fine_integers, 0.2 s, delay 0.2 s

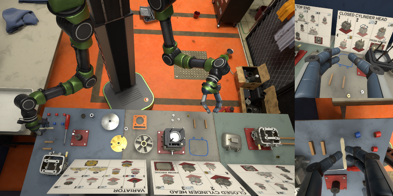R 257 -632 74, -1 -2 -100, -90 43 0, 5, tips 0 -11 144, 12 10 146, -12 11 146. L 656 222 262, 85 -33 -41, -37 -93 -1, 18, tips 0 18 146, 12 -17 147, -12 -17 146. Base. Camera 740 -253 1080, -34 23 -91, 48 88 4
25725,-63170,7408,16672,-26425,196,480,0,-1141,14388,1152,1034,14605,-1151,1065,14559,65607,22188,26184,24402,-4719,15767,1817,0,1844,14567,1151,-1681,14682,-1152,-1684,14639,0,0,0

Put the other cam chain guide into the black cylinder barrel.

31314,-59608,14905,17676,-25160,2397,0,0,-875,14267,1152,764,14516,-1152,809,14471,65616,22211,26172,24401,-4718,15766,1796,0,1837,14571,1151,-1669,14687,-1151,-1695,14634,1,16,1
